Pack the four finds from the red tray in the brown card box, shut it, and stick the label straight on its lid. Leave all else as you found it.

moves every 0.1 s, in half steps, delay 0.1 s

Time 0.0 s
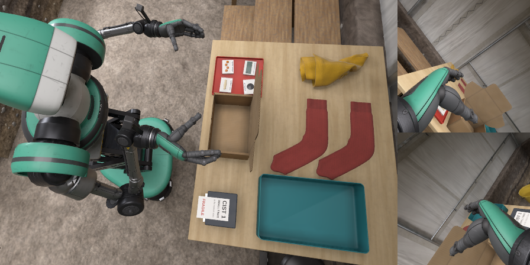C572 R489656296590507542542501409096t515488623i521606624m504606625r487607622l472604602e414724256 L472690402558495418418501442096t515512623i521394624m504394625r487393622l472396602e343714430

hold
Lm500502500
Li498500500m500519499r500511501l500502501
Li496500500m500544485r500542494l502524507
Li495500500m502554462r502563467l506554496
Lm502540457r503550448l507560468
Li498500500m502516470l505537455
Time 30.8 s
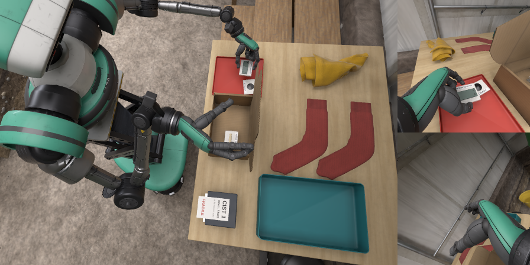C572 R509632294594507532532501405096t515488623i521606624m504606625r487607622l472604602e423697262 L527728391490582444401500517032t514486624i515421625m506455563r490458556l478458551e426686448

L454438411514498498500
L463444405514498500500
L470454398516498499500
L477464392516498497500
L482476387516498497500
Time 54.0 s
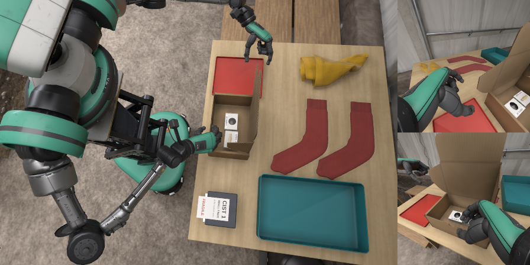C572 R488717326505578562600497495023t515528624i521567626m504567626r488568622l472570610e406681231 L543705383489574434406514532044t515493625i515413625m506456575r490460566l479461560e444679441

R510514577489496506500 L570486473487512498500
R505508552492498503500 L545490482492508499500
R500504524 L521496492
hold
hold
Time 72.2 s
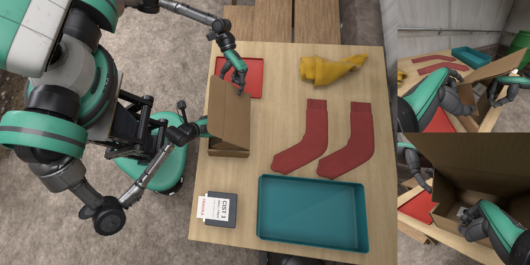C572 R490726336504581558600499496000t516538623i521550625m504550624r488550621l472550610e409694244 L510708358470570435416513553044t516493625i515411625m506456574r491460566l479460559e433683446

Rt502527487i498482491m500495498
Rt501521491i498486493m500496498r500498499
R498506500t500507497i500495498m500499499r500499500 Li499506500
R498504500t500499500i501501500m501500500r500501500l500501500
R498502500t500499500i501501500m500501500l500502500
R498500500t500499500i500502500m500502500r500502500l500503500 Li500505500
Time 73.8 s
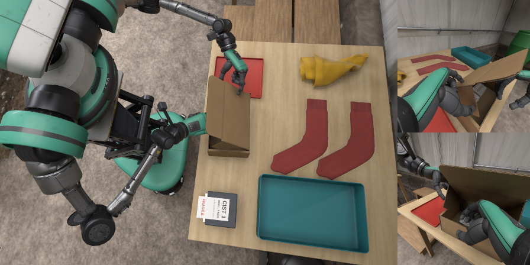C572 R479714335512579560597478510027t515526624i521568625m504568625r488568622l472570609e399685232 L510708358470570435416513553043t516493624i515414625m506456574r491460566l479460559e433683447

R442494425504480509500
R473496393504484511500
R494496396506492509500 L500506500500502502500
R501496414505496507500 L498508500503506504500i500502500
R502500431503498508500 L496510503503506504500
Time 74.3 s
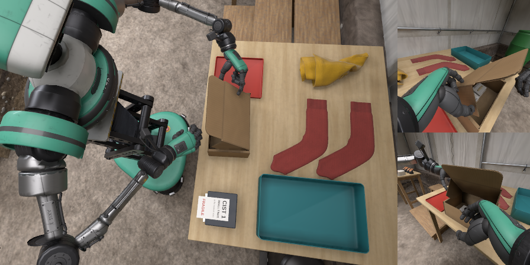C572 R468713315498577563596484523028t515525624i521568625m504568625r488569622l473571609e390658217 L510709358469570436416512553043t516493624i515413625m506456574r491460566l479460559e434683446

R504500432501498506500 L498508502503506504500
R506500432499498506500 L496510501503506506500
R510500429499498508500 L496510499505506505500
R510500431502496510500 L496514501505506507500i499502500
R512498433504496509500 L496514501508504509500
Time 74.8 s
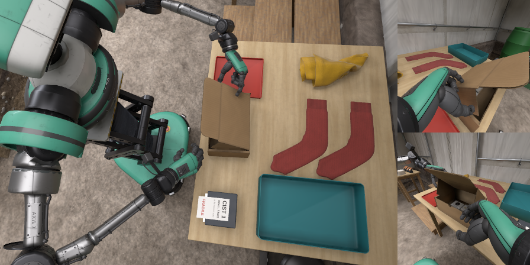C572 R468713298491576564596490526028t515525624i521568625m504568625r488569622l473571609e386648215 L509711358463571439419508558043t516493624i515413625m506456574r491460566l479460559e436683445

R539494434502500512500 L494518501508502511500
R572492438500502514500 L492524501511502514500
R600492458499504516500 L492528501513500516500
R612494476497508515500 L496528499513500516500
R610492489497510515500 L498526500513500514500
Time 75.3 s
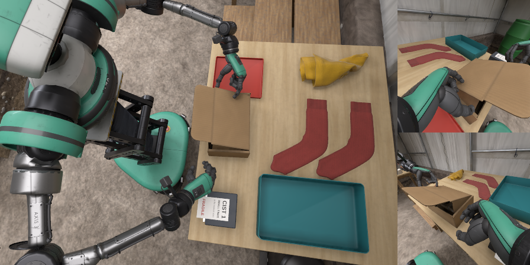C572 R484711284482574565597501525028t515525624i521568625m504568625r488569622l473571609e396656217 L507715358455571445420495560043t516493624i516414625m506456574r491460566l479460559e438682443

R597492495496510513500 L498522500510500512500i498500500
R575494497497506509500
R550498497497504505500 L500508502i498499500
R524498498
R508498501498502500500 Li498499500
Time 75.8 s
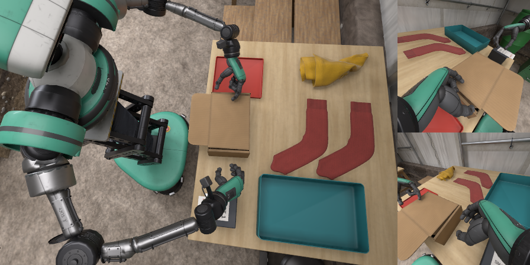C572 R504710282480574564598510520028t515525624i521568625m504568625r488569622l473571609e409663222 L506719358450570449421487560043t516493624i515414625m506456574r491460566l479460559e440682442

Li498498500
hold
R502500500 L502500502
R514500501500502502500 L502490502497500496500
R533498504501502504500 L503474504492500491500i499498499
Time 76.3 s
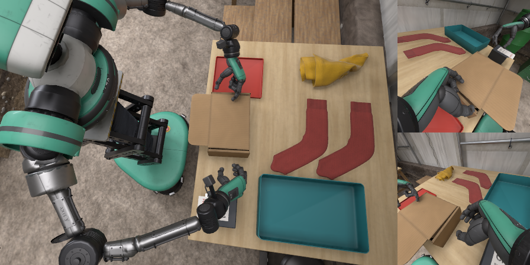C572 R505709282480574564598510519028t515525624i521568625m504568625r488569622l473571609e410663223 L506718358450570449421487560043t515493624i514413626m506456574r491460566l479460559e440682442

R561498509499504506500 L511450504489502486500
R584496514497504509500 L517430503489506486500
R596496528498506511500 L493418497494506489500i501500500
R598498546498506511500 L460416493499506492500e488468535
R574502574497506507500 L435416491501504494500i501501501
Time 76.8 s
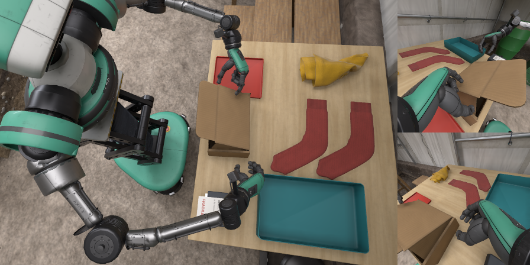C572 R523709286476572565597518516028t515525624i521568625m504568625r488569622l472571609e431666236 L507703358456572446422500563044t516493624i514412625m506456574r491460566l479460559e438678447

R546506597 L425416487503502493500
R524510612498502500500 L425428469503502493500
R512512614e532504543 L432442447505502495500
R508514604e527504538 L447460430505502495500
R506518592e523506539 L462474424505500493500
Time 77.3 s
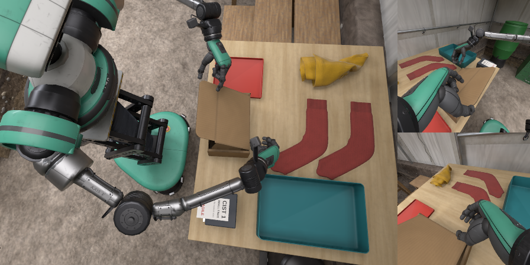C572 R533711312476573564597521514028t515525624i521568625m504568625r488569622l473571609e442667249 L489685350460576449423502564044t516493624i515413626m506456574r491460566l479460559e437672452

R504518570e518508533 L474486436503500493500
R503512548502500498500e510506525 L482490456501500496500
R502508522 L490496477
R499502508
hold
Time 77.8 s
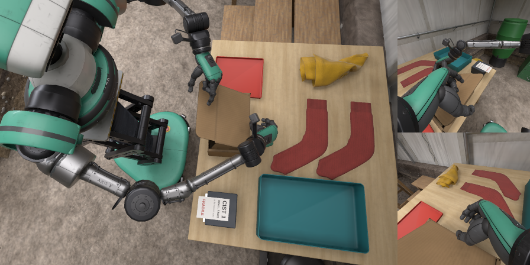C572 R534714326476573564597520514028t515525624i521568625m504568625r488569622l473571609e444669255 L484682338463579451424504564044t516493624i515413626m506456574r491460566l479460559e442674447

hold
R496508499498500502500 L482522499496492499500
R492514499 L460546495493484495500
R486516500 L442570492490480492500
R482512501500502500500 L435584491492478489500
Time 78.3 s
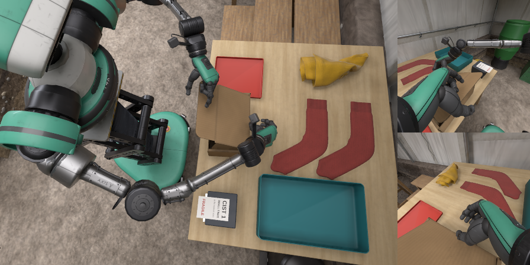C572 R533716326475573564597521513028t515525624i521568625m504568625r488569622l473571609e444669254 L479689337468578446419507558044t516493624i515413626m506456574r491460566l479460559e434676451

R482514501 L437600489492476487500
R484516501 L443606486492476487500
R490518500 L454608484494476489500
R494516499 L467606486496476491500i500500499
R496512501 L481598487497478492500
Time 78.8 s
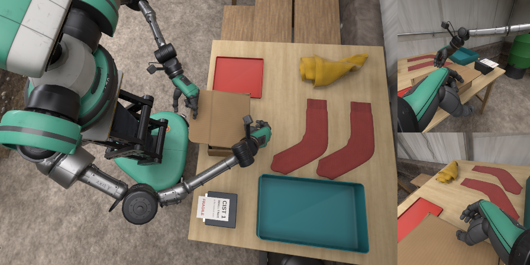C572 R529721326476573564597521512028t515525624i521568625m504568625r488569622l472571609e441671252 L466715334488576436410519539044t516493624i515412626m506456574r491460566l479460559e412688451

R496510501 L490584490499480494500
L501568492499482494500i500501500
L507554495501484494500
L508538497
Li499503501
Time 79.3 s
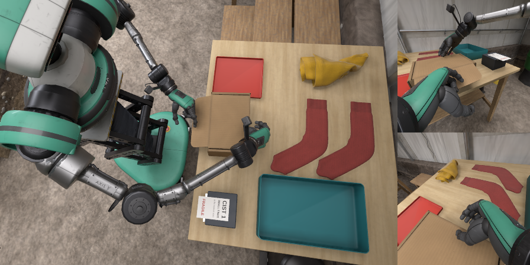C572 R529721326476573564597521513027t516526624i521568625m504568625r488569622l472571609e441672252 L465732332503575434406525524045t516493624i516411625m506456574r491460566l479460559e396698442

hold
Li499503501
Rt497499501 L502504502i499503500
L502506502i498503500
R500508502 L504516499501496504500i498503500
R500512502 L506528499500492502500
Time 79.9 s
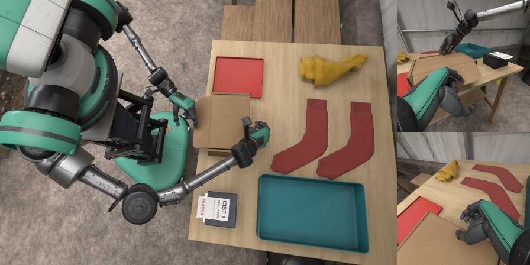C572 R529721326476573564597521513027t516526625i521568625m504568625r488569622l473571609e441672253 L465734331504575434406526524043t515493624i516413626m506456574r491460566l479460559e395699441

L502536500500494498500
L498536502497498494500
R498512502t495500499 L502532502497500494500i498499499
L508520501499500492500
R498510502 L514494501i499495499
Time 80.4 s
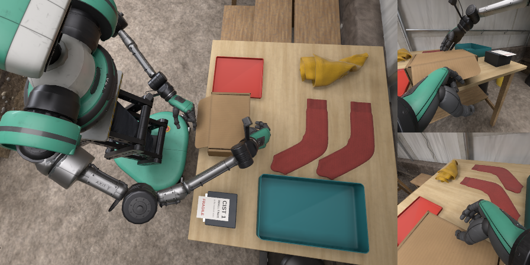C572 R529721325476572565597521513028t517525625i521568625m504568625r488569622l473571609e441672253 L465741331508573432407530520041t515493624i515418625m506456574r491460566l479460559e389701437

R498508502 L520472500i499494500
R500506502t494500500 L528450499500500502500i499492500
R502504502 L535440500501500504500i499490500
R502504500t493497501 L538436499502500510500i499488500
R500506500t493494501 L544436498505500517500i499486499
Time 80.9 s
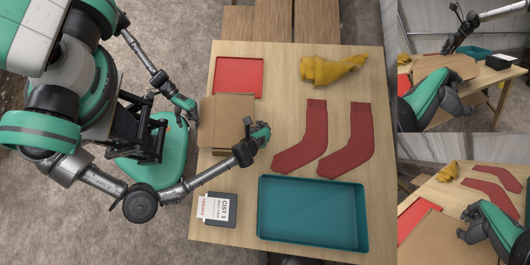C572 R530721326476572565597521512022t517531623i521568625m504569625r488569622l473571609e442672253 L469732331508573432406529521039t515493624i515421625m506456574r491460566l479460559e397700439

R498508500t492492501 L553438499507500525500i499483499
R496510503t491489502 L557442498508500533500i499480498
R496516503498498502500t490486502m500497499 L549452499509500537500i499478498
R494520503t489484502m500499500 L536464500511500537500i500478498
Rt487483502 L522480500511500537500i500481498
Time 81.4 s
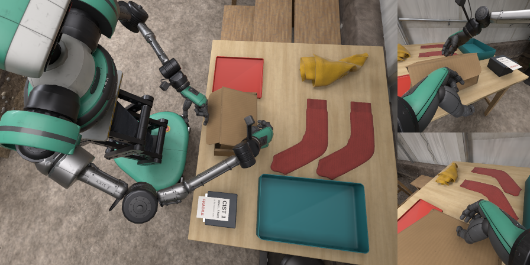C572 R531718325476572565597521512021t520532623i521568625m504568625r488569622l472571609e443671253 L478720330487576437402501521042t515493624i514415625m506456574r491460566l479460559e419698438

Rt486485502 L512492500509500537500
R496508501 L500506500509500537500i500501500
R494508499 L492512499509500537500i500509501e536496483
R494508499t495497500 L488516500508500531500i500512502
R494508501t496499499 L488516502507502525500i500509501
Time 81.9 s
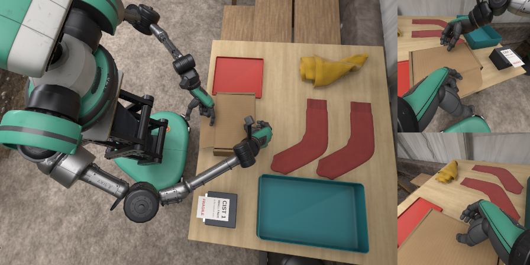C572 R530721326476572564597521513034t511518625i521568625m504568625r488569622l473571609e442672253 L478720330463572442407468520047t515493624i515406624m506456574r491460566l479460559e428697434

Rt497501499 L484512501505502517500
Rt498502499 L478506502
Rt498503500 L470500501
Rt499504500 L466492504
Rt501504499 L477466508499502492500
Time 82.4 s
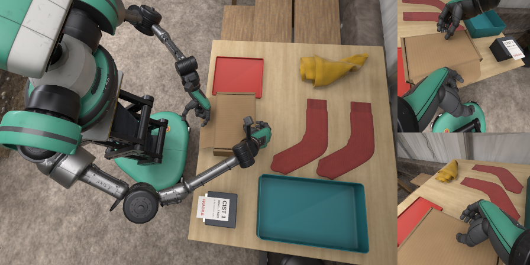C572 R529721325475572564597522513033t512520625i521568625m504568625r488569622l473571609e442672253 L472722331455570444411459519044t516493624i515412625m506456574r491460566l479460559e427697434

Rt503511498i499496499m500497499r500494500l500493500 L492438514497506484500
Rt503516497i499494499m500496499 L509414517497508474500
Rt502516497i500494499m500496499r500495500l500495500 L523406516497510470500
Rt501509498i500497500r500497499 L545418514497512472500
Rt499503499m500497499l500498500 L565442511498512476500
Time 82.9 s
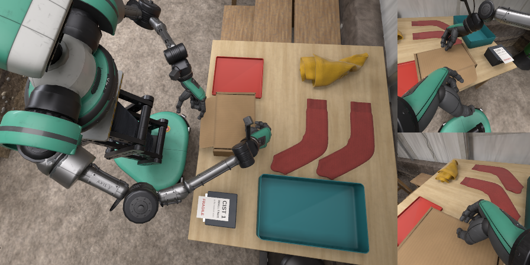C572 R530721326475573564597521513015t517534623i521562624m504566625r488565622l472564609e442672253 L474704334466576445406477526044t516493624i515412625m506456574r491460566l479460559e431692438

Rt499499501m500497500 L578474506498512480500
Rt498497501i500501500r500499500l500498500 L580500504500510486500
Rt498497501l500498500 L565510503501508492500
Rt498497501i500501501l500498500 L543508500501504496500
Rt498496501i500501501 L520504500
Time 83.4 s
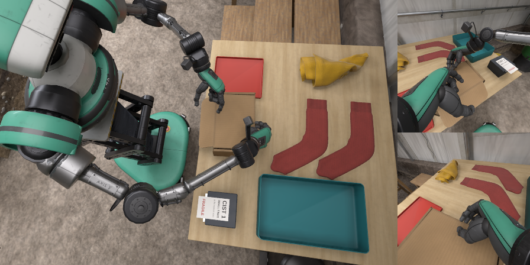C572 R530721326476573564597521513015t517534623i521562624m504565625r487564622l473562609e442672253 L492700336471580448407489534044t516493624i515412625m506456574r491460566l479460559e438690435

L506500501500500498500
Rm500498500l500499500 L500500500
hold
hold
hold
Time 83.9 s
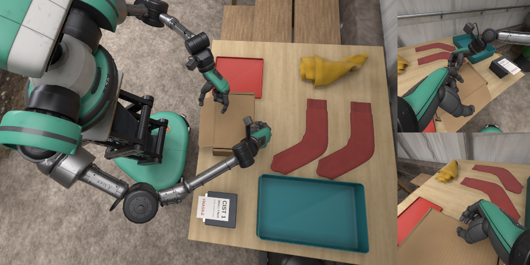C572 R530721326476573564597521513016t517532623i521563625m504564625r488564622l473560609e442672253 L494700336472580448407490535044t516493624i515412625m506456574r491460566l479460559e438690435

Rt498497501
L498498500
hold
L498500500
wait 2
L486502499498498498500
L467508498495496497500
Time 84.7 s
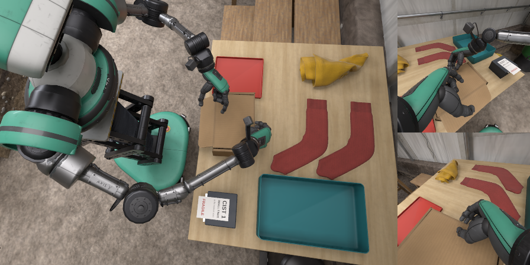C572 R530721326476573564597521513016t517532623i521563625m504564625r488564622l473560609e442672253 L493700336472580448407490535044t516493624i515412625m506456574r491460566l479460559e437690436

Rt498497501 L444514496491492494500
L426518493486490490500
L413526491484490489500
L411532491482490489500
L419536490484490491500
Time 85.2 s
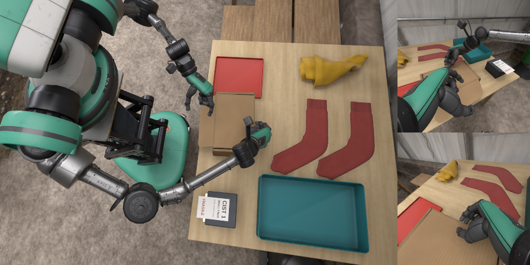C572 R530721326476572564597521513016t517532624i521563625m504564625r488564622l473560609e442672253 L477705334482576438404501528044t516493624i515412625m506456574r491460566l479460559e419694443

L429536490486490492500
R500498500 L446528491489492494500
R504490499t498500500i500499500r500499500 L462520495493496495500
R512482500t499511496i500493498m500496498r500498499 L483512497
R520482500t501524491i500486495m500492497r500496499l500499500 L496504499498500500500
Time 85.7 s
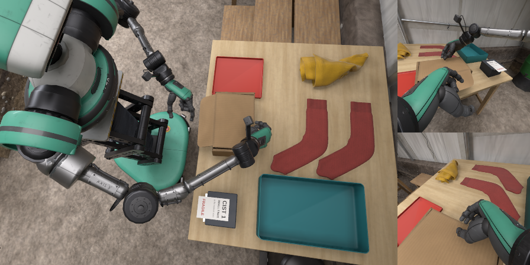C572 R530720325475573564597521513016t517531624i521563625m504563625r488563622l473560609e443671254 L462713332492571430403509521044t516493624i515412625m506456574r491460566l479460559e402696445

R527490505500502498500t503530486i499483493m500490496r500496499
R530502511499506496500t502520490i499489496l500499500
R531514515501508494500t499488506i500502503m500501503r500497501l500496500
R529522515501508494500t499489506m500501503r500497501l500496500
R520532511499506496500t500492505i501499501m500500503r500496501l500495500
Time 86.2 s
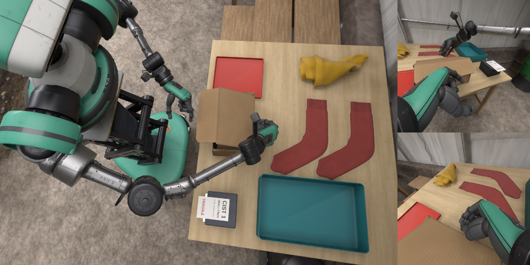C572 R537720328480573565598519509000t515544621i521557625m504555624r488558621l473557609e446672260 L462713332491570429403509521044t516493624i515412625m506456574r491460566l479460559e402696445

R507538505t500501502i500495500m500496501r500495500
R496530501500502500500t500504501i500494500m500495500r500494500e499506504
R494512499t500504499i500496499m500499499
Rt502517493i499491496m500495497
Rt504529486i499485493m501492496
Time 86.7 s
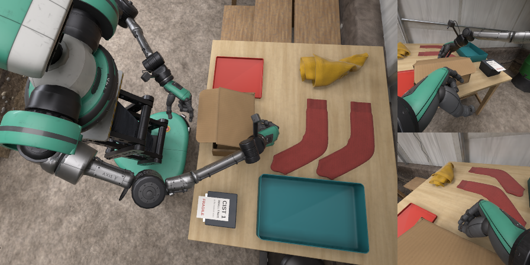C572 R539726329482573566598518507000t515542624i521552625m504552625r487551622l473553609e446673262 L463713332491570429403509521044t516493624i515412625m506456574r491460566l479460559e402696445

Rt502519492i499489496m500494498
R496500501t501508497i498494498m500498500 L504506501500500498500
R490502502t500499500i498498499m500499500 L513518504499500496500
R486504502i500498499 L517522503499500496500
R486502502t501501499 L516514501499500496500
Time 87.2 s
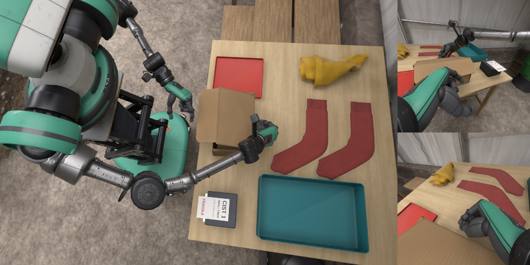C572 R537727329482573566598518507000t514544624i521553626m504550625r488551622l473553609e445673261 L464715332492570429403510521044t516493624i515412625m506456574r491460566l479460559e402696445

R490502500 L514514500501500494500
Rt500502499 L512524500501498492500
L514532500502498489500
L520530498502498489500i500499500
L526524497503500491500
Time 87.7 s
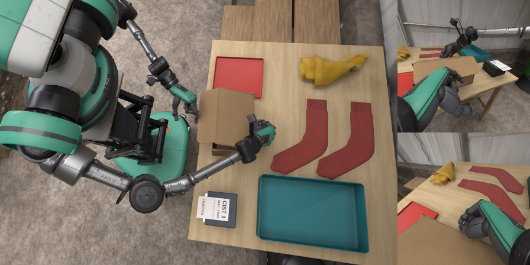C572 R536727329482573566598518507000t515544623i522553626m504550625r488551622l473553609e445674260 L468721332498571430404517520043t516493624i515414625m506456574r491460566l479460559e401697443

L530516497503500493500
L530506497505498495500i500497500
L530502497506498497500i500496500
L530498497506498497500i500495500
L528494497
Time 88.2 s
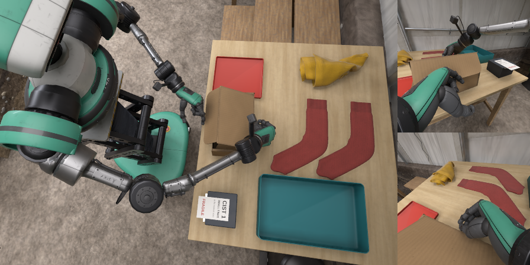C572 R536727329482573566598518507000t515544623i522553626m504550625r488551622l473553609e445673260 L476724331502574433404521520042t515493624i515415626m506456574r491460566l479460559e405700440

L520492498504500499500i500494499
hold
hold
Li500495500
hold
L510494500501500508500
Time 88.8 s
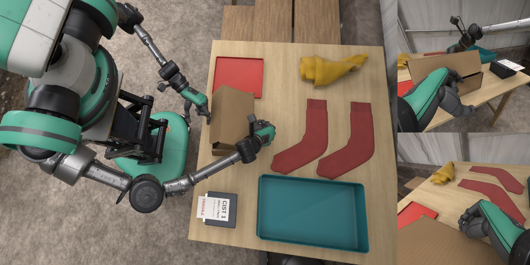C572 R536727329482573566598518507000t515544623i522553626m504550625r488551622l473553609e445673260 L479723331502575434404521521044t515493624i515413625m506456574r491460566l479460559e408700439

L522484500504498520500
L530476499507498529500i499496499
L528472499509500537500
Rt500501500 L518480501509500541500e572486485
L508492501509500541500
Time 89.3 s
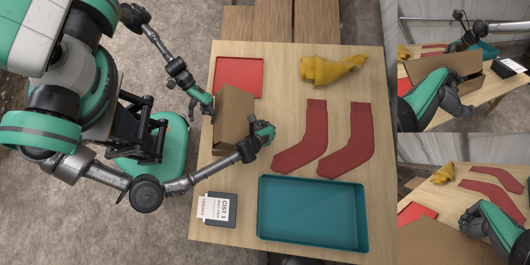C572 R536727329482573566598518507000t515544623i522553626m504550625r488551622l473553609e445674260 L483719331486577437402499521044t516493624i515412625m506456574r491460566l479460559e422698437

L498506500509500541500
L494516501509500539500
L490520502508500535500
R498500502 L490518502508500531500i499498500
L486514500506500523500i500499500
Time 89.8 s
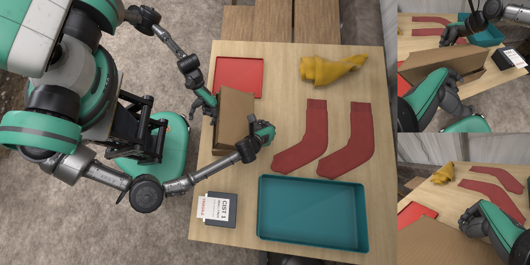C572 R536727329482573566598518507000t515544623i522553626m504550625r488551622l473553609e444674259 L481721331462572442408466519045t516493624i515411625m506456574r491460566l479460559e429698432

L480512502502500514500
Rt500500499 L472504503
L466496504i500501500
Rt500501499 L470474505501504496500i500502500
L483448509500506488500i500502500
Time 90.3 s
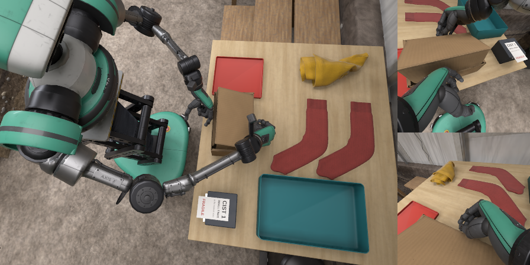C572 R536727329482573566598518507000t515543623i522553625m504550625r488551622l473553609e444674259 L475722331456570443411459519045t516493624i515411625m506456574r491460566l479460559e427698434

L500420514496508478500
L513406518495508472500i500501500
L533410516497510470500
Rt500502500 L555432514499512474500
L575462509500512480500
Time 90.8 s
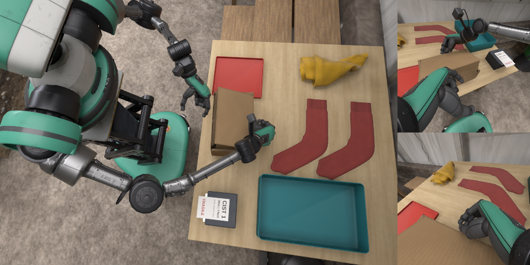C572 R535727329482573566598518507000t515543623i522553625m504550625r488551622l473553609e444674259 L479702335468577445406479526044t516493624i515412625m506456574r491460566l479460559e433692437

L584490505499512484500
L571506501500510490500
L551510501501506494500
L529506501499502496500
L512502500
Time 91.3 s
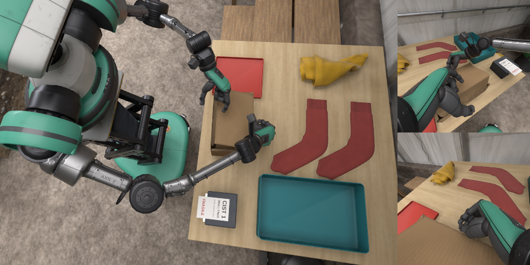C572 R536727329482573566598518507000t515543623i522553625m504550625r488551622l473553609e444674259 L496700336471580448407489534044t516493624i515413625m506456574r491460566l479460559e439690434

Rt500503499i499497499
hold
hold
R504490499 L494508501
R512476498 L484522501
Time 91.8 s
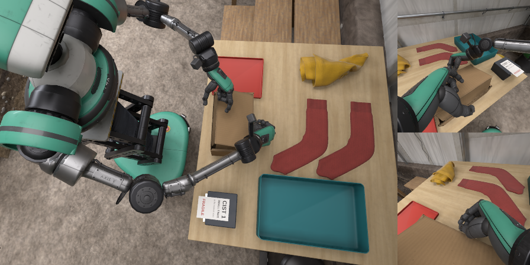C572 R536727329482573566598518507000t515543623i521553625m504550625r488551622l473553609e445673259 L497701336472580447407490534044t516493624i515413625m506456574r491460566l479460559e439691434

R509458484499500494500 L474542503500502500500
R498444466495502485500 L470558501
R477444441490504475500 L472562501
R456454425486504470500 L480558500
R439468418486504468500e423478396 L488548500
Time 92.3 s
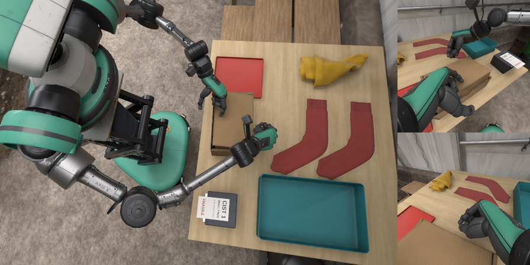C572 R533715318496579561600503504000t515543623i521553625m504550625r488551622l473553609e438669245 L491714337472580448407490535044t516493624i515412625m506456574r491460566l479460559e431694437

R430476417486504468500 L494540499
R425482420486504468500 L496528501
R423486420486504468500
R418490419486504468500 L500494500i500502500
R416494417486504468500 L500476500
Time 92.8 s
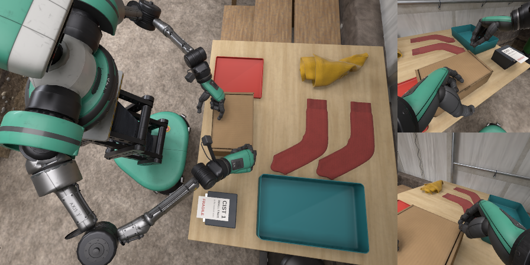C572 R516711296524584549596473500000t515543623i521553625m504550625r488551622l473553609e412665224 L490720337472580448407490535044t516493624i515413625m506456574r491460566l479460559e429695437

R424498428488502470500 L505464505t499494500i500507500
R439500442490502475500 L512464512500502502500t499488500i500511500
R449502452491502481500 L517466517t500489500i500513500
R453502455491502483500e437480489 L522470520500504502500t500490500i500512500
R458502461493502485500 L525478526500504502500t500491500i500512500
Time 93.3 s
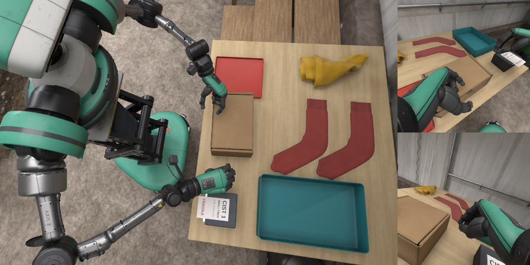C572 R501710280544581540588452500000t515543623i521553625m504550625r488551622l473553609e389661218 L493711340470580448407489536024t515481624i515427625m506456574r491460566l479460559e432692438

R463502464494500487500 L530486529501504504500t500491500i500511500
R468502467494500489500 L530492531t500490500i500510500
R468502471494502489500 L530492531501504504500t500490500i500505500
R466502469496502487500 L532492533501504504500t501496499i501506499
R456502459495502481500 L542488541501504504500t501500500i500501500
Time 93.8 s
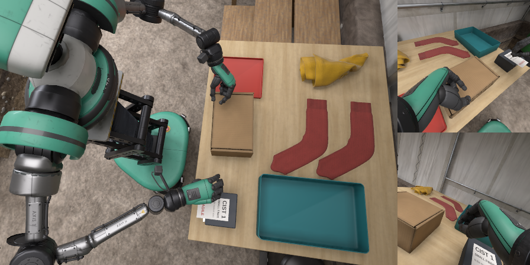C572 R493709271554576536581442501000t515543623i521553625m504550625r488551622l473553609e375662219 L500709348465579450409485539004t515468624i516440625m506456574r491460566l479460559e435688440

R447500442492504477500 L550486552501506506500t500499500i500502500
R439500434490506475500 L555484557501508506500t501486496i502512496m500500498r499499498l500500499
R437498432487506474500e388602634 L557484559501508506500t500497500i500499500m499500500r499500500l500501500
R440500438490506475500 L555484555501506506500m500500501r500500501
R455502453493504481500 L542488543501504504500t499505502m500500501
